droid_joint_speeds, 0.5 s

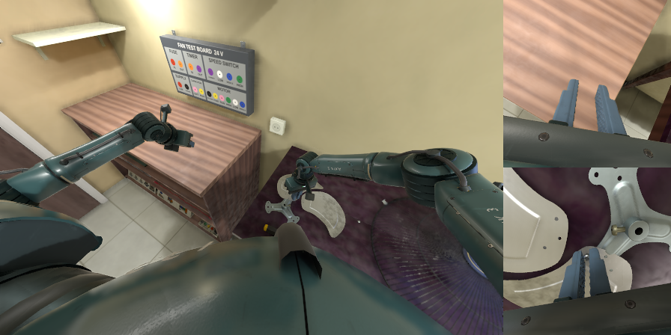R joints 77 9 -124 58 -82 53 -160, 518 -90 776, 0 1 -100, -49 87 1, 8. L joints 36 61 -42 102 47 -60 -145, 552 359 961, 61 0 -79, 0 -100 0, 23. Torso joints 470. Base. Head 11 49. Camera 106 16 1396, 65 13 -75, 20 -98 0

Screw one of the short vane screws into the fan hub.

[0.00, -0.04, -0.07, -0.04, 0.06, -0.05, 0.78, 0.95, 0.00, 0.00, 0.00, 0.00, 0.00, 0.00, 0.00, 0.79, 0.002, 0.000, 0.000, 0.000, 0.00, 0.00]
